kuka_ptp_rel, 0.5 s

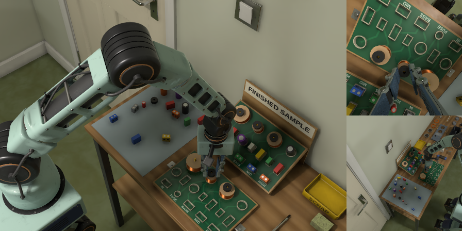R joints 36 43 15 107 -19 32 -55, 465 -192 66, 0 0 -100, -72 69 0, 24. Torso joints 392. Base. Camera -57 -614 1131, 42 48 -77, 74 -67 -1

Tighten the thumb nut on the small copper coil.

PTP_REL {A1 -11.95, A2 -0.96, A3 -15.03, A4 0.28, A5 19.58, A6 -1.54, A7 47.32}
GRIP(0.0)
